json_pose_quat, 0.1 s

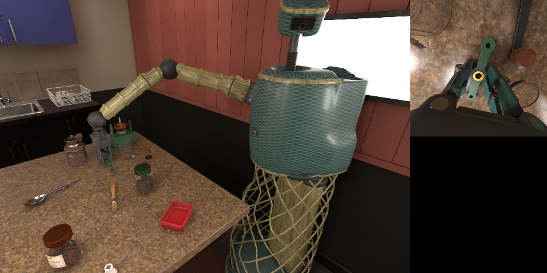R 919 -341 20, 0 0 -100, -92 -39 0, 34. Base. Camera 730 838 637, -29 -86 -41, -95 32 0
{"arm": {"position": [0.919, -0.341, 0.020], "rotation": [0.001, -0.835, 0.550, -0.001], "gripper": 0.034}, "base": [0.000, 0.000, 0.000]}

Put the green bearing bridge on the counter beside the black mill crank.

{"arm": {"position": [0.920, -0.341, 0.019], "rotation": [0.001, -0.835, 0.550, -0.002], "gripper": 0.042}}
